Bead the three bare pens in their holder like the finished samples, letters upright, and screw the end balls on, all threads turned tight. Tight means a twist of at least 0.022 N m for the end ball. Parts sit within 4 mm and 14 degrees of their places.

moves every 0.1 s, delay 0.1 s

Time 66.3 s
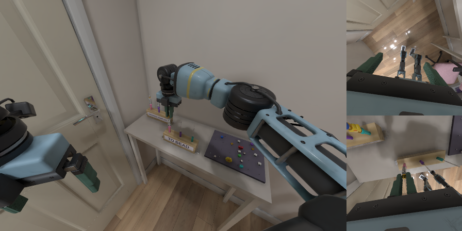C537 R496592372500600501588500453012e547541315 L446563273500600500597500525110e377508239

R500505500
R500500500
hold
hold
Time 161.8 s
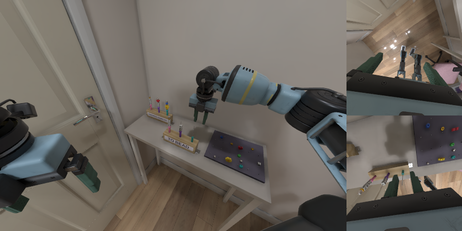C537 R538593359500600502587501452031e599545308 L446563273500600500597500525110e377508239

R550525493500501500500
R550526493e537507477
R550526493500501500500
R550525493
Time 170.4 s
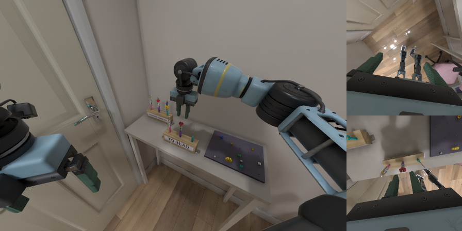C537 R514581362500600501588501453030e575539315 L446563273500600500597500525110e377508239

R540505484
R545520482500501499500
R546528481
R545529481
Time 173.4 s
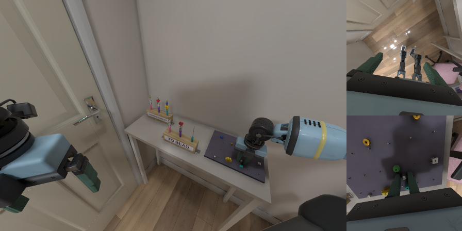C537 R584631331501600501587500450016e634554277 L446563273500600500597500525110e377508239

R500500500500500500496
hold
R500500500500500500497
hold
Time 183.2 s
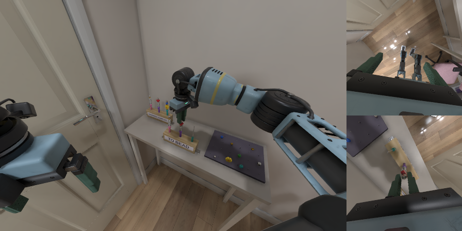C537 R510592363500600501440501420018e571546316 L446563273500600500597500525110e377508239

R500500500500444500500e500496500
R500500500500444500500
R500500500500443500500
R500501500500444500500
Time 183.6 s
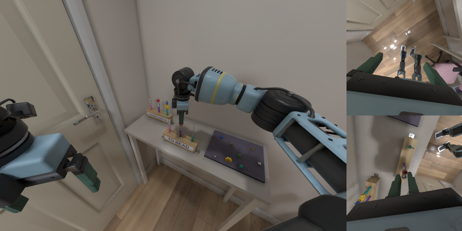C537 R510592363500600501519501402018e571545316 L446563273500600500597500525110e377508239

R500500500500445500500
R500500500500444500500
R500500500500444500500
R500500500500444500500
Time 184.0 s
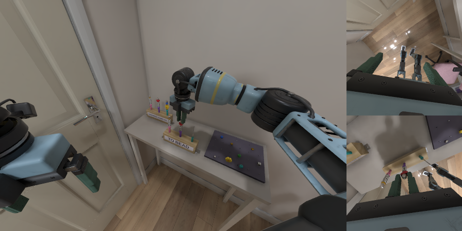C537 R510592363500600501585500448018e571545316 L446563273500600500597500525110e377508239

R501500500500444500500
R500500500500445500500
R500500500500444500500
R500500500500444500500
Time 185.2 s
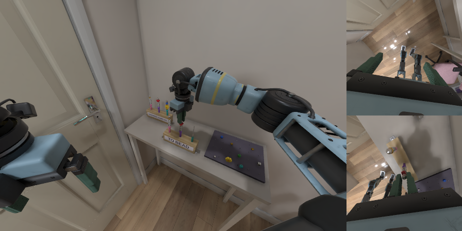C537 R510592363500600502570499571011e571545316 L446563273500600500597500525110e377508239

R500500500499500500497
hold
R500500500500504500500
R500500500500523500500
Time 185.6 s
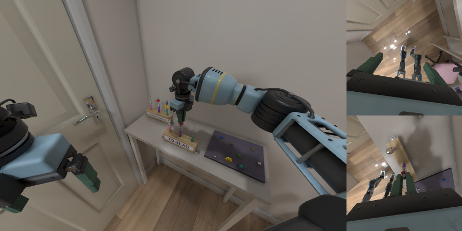C537 R510592363500600501571499571011e571545316 L446563273500600500597500525110e377508239

R500500500500544500500
R500500500500554500500e500496500
R500500500500556500500
R500500500500556500500
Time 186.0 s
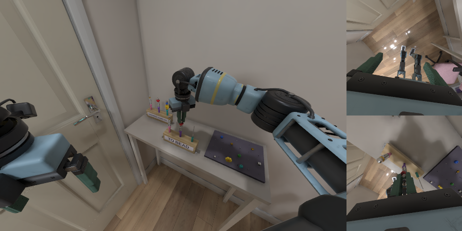C537 R510592363500600501599500515011e571544316 L446563273500600500597500525110e377508239

R500500500500556500500
R500500500500556500500
R500500500500557500500
R500500500500556500500
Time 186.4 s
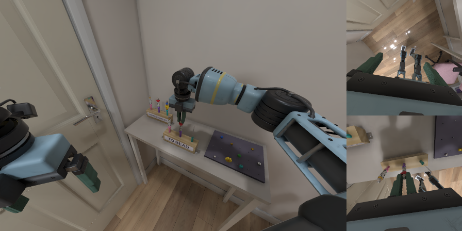C537 R510592363501600501577500437011e571545316 L446563273500600500597500525110e377508239

R500500500500556500500
R500500500500556501500
R500500500500556501500
R500500500500556500500
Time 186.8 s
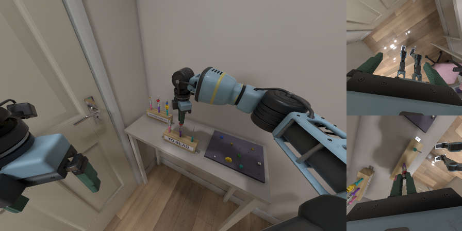C537 R510592363500600501505501400011e571545316 L446563273500600500597500525110e377508239

R500500500500556500500
R499500500500556500500
R500500500500556500500
R500500500500556500500
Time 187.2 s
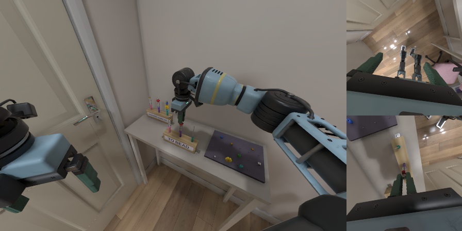C537 R510593363500600501430501429011e571546316 L446563273500600500597500525110e377508239

R500500500500556500500
R500500500500556500500e500497500
R500500500500556500500
R500500500500556500500
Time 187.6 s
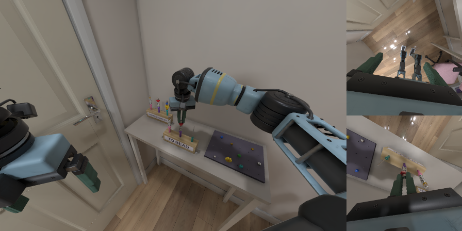C537 R510593363501600501400501504011e571545316 L446563273500600500597500525110e377508239

R500500500500556500500
R500500500500556500500
R500500500500556500500
R500500500500556500500
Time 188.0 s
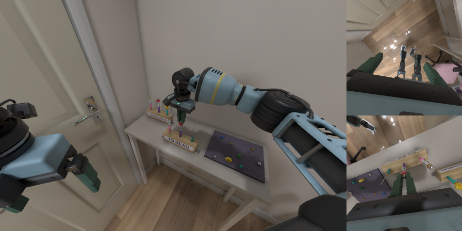C537 R510593363501600501436500577011e571546316 L446563273500600500597500525110e377508239

R500500500500556500500
R500500500500556500500
R500500500500552500500
R500500500500534500500
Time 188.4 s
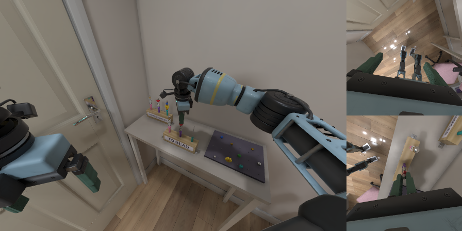C537 R510593363501600501513499599011e571546316 L446563273500600500597500525110e377508239

hold
hold
hold
R500500500500500500507
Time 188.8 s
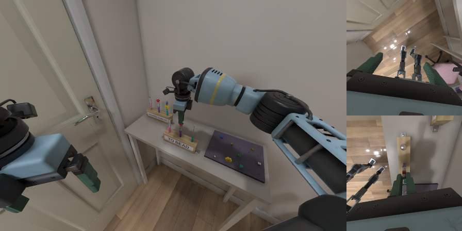C537 R510593363501600501532499595011e571547316 L446563273500600500597500525110e377508239

hold
hold
hold
R500500500500487500500
R500500500500465500500
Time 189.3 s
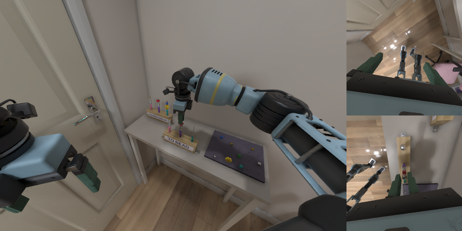C537 R510593363501600501531499595018e571546316 L446563273500600500597500525110e377508239

R500500500500450500500
R500500500500445500500
R500500500500444500500
R500500500500444500500
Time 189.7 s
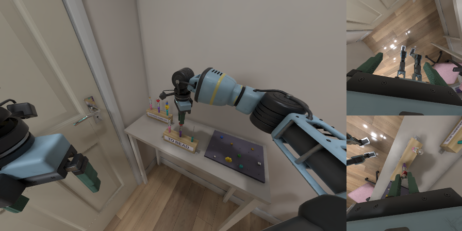C537 R510593363501600501460499592018e571546316 L446563273500600500597500525110e377508239

R500500500500444500500
R500500500500445500500
R500500500500444500500e501496500
R500500500500444500500
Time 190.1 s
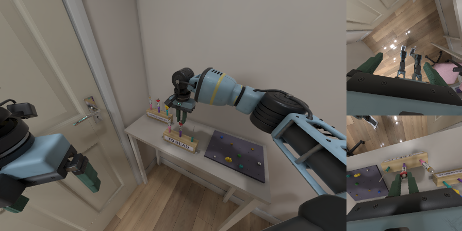C537 R510593363501600501405500532018e571546316 L446563273500600500597500525110e377508239

R500499500500444500500
R500499500500443500500
R500500500500443500500
R500501500500444500500
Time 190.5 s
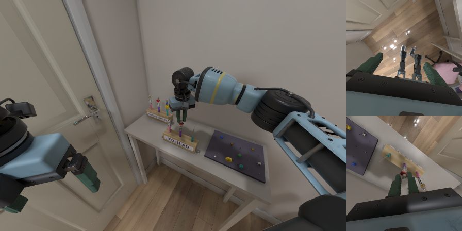C537 R510592363501600501413501451018e571545316 L446563273500600500597500525110e377508239

R500501500500445500500
R500500500500445500500
R500500500500444500500
R500500500500444500500
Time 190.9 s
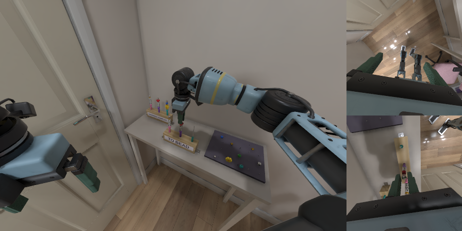C537 R510592363501600501477501403018e571545316 L446563273500600500597500525110e377508239

R500500500500444500500
R500500500500444500500
R500500500500444500500
R500500500500444500500
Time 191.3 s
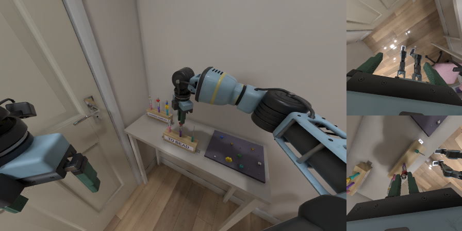C537 R510592363500600502557501418018e571545316 L446563273500600500597500525110e377508239

R500500500500444500500
R500500500500444500500e498496501
R500500500500444500500
R500499500500444499500
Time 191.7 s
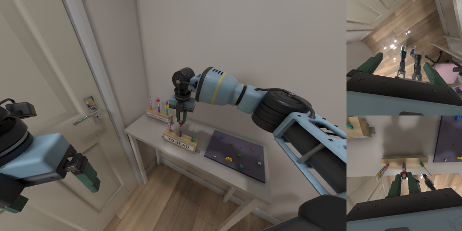C537 R510592363500600501599500487018e571544316 L446563273500600500597500525110e377508239

R500501500500444499500
R500500501500443500500
R500500500500456500500
R500500500500478500500
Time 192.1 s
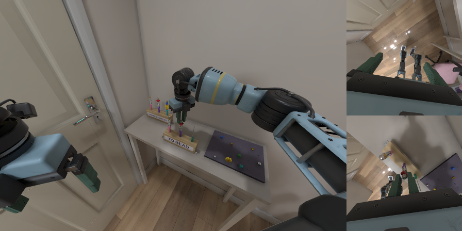C537 R510592363500600501578499563018e571545316 L446563273500600500597500525110e377508239

hold
hold
hold
R500500500500500500496
hold
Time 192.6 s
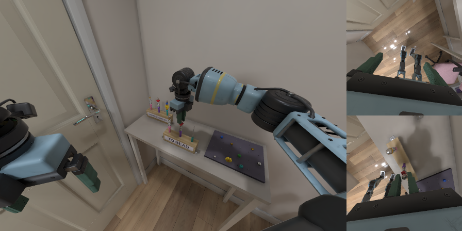C537 R510592363500600501570499571018e571545316 L446563273500600500597500525110e377508239

R500500500500500500496
hold
R500500500500501500497
hold
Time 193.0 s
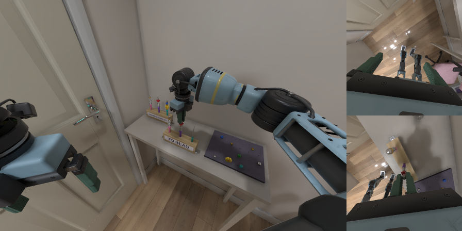C537 R510592363500600501570499571012e571545316 L446563273500600500597500525110e377508239

R500500500500512500500
R500500500500534500500
R500500500500550500500
R500500500500555500500
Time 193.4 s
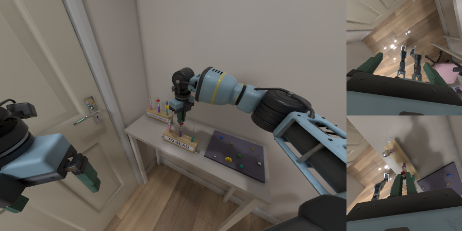C537 R510592363500600501590499544011e571545316 L446563273500600500597500525110e377508239

R500500500500556500500
R500500500500556500500
R500500500500557500500
R500500500500556501500e501497500
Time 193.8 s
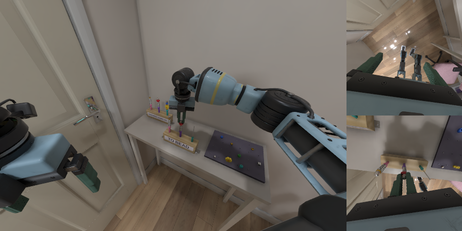C537 R510592363501600501593500463011e571546316 L446563273500600500597500525110e377508239

R500500500500556501500
R500500500500556500500
R500500500500556500500
R499500500500556500500
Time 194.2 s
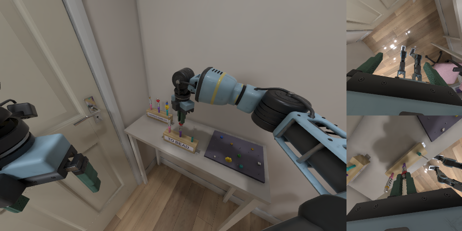C537 R510593363501600501535501406011e571545316 L446564273500600500597500525110e377508239

R500500500500556500500
R500500500500556500500
R500500500500556501500
R500500500500556501500
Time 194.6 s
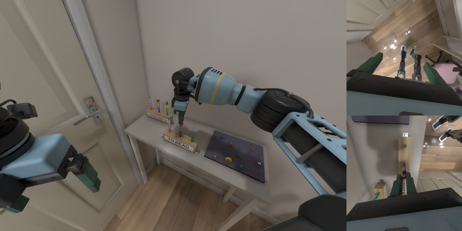C537 R510593363501600501454501411011e571546316 L446564273500600500597500525110e377508239

R500500500500556500500
R500500500500557500500
R499500500500556500500
R500500500500556500500
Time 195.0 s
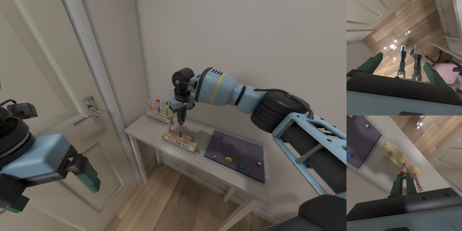C537 R510593363500600501403501474011e571546316 L446564273500600500597500525110e377508239

R500500500500556500500
R500500500500556500500
R500500500500556500500e500497500
R500500500500556500500
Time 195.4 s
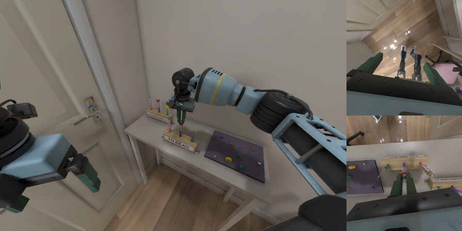C537 R510593363500600501416500554011e571546316 L446563273500600500597500525110e377508239

R500499500500556500500
R500499500500557500500
R500500500500556500500
R500500500500556500500
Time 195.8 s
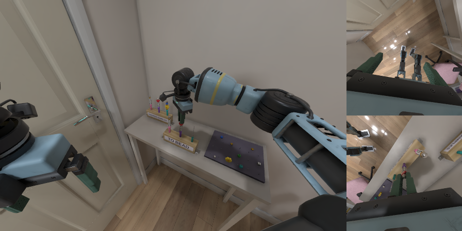C537 R510593363501600501483499599011e571546316 L446564273500600500597500525110e377508239

R500500500500544500500
R500500500500522500500
hold
hold
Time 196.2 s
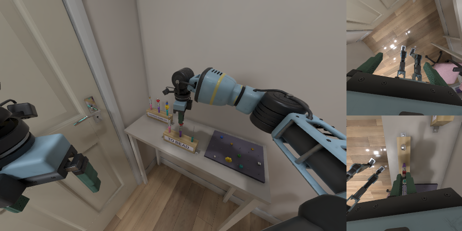C537 R510593363501600501533499594011e571546316 L446564273500600500597500525110e377508239

R500500500500499500507
hold
hold
hold
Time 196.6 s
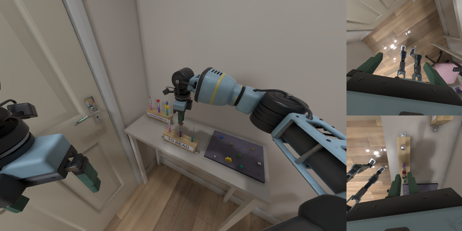C537 R510593363501600501533499595018e570546316 L446564273500600500597500525110e377508239

R500500500500497500500
R500500500500477500500
R500500500500456500500
R500500500500446500500
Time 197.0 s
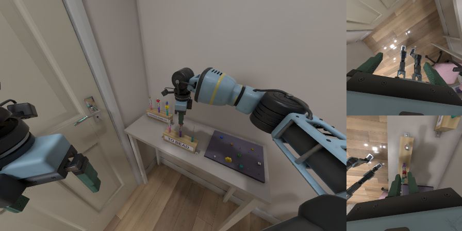C537 R510593363501600501500499600018e570546316 L446564273500600500597500525110e377508239

R500500500500444500500
R500500500500444500500
R500500500500444500500
R500500500500444500500
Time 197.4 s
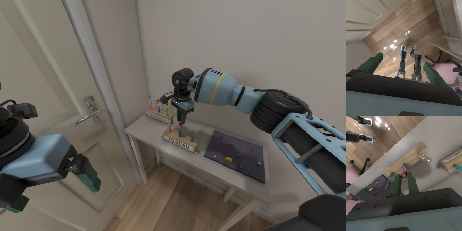C537 R510593363501600501426500567018e571546316 L446564273500600500597500525110e377508239

R500500500500444500500
R500500500500445500500
R500500500500444500500
R500500500500444500500
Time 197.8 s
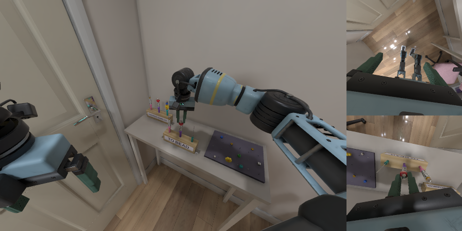C537 R510593363501600501400501490018e571546316 L446564273500600500597500525110e377508239

R500500500500444500500
R500500500500444500500
R500500500500444500500e501496500
R500500500500444500500
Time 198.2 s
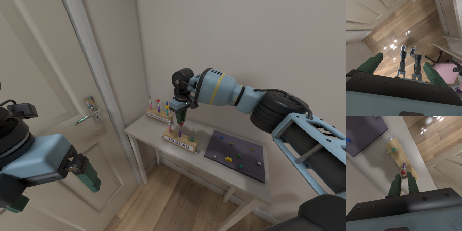C537 R510593363501600501440501420018e571546316 L446564273500600500597500525110e377508239

R500499500500444500500
R500500500500444500500
R500500500500444500500
R500500500500444500500
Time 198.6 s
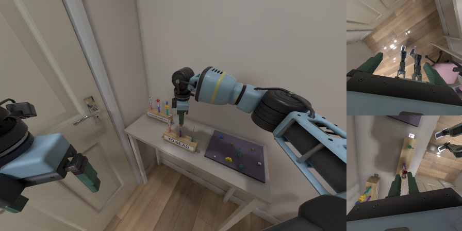C537 R510592363500600501519501402018e571545316 L446563273500600500597500525110e377508239

R500500500500444500500
R500501500500444500500
R500500500500444500500
R500500500500444500500
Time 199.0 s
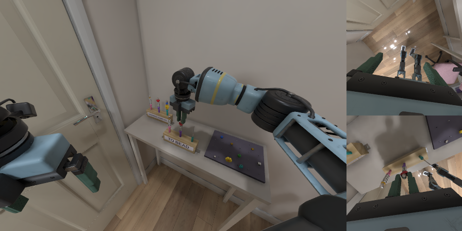C537 R510592363500600501585501448018e571545316 L446563273500600500597500525110e377508239

R500500500500444500500
R500500500500444500500
R500500501500444499500
R500500500500444499500
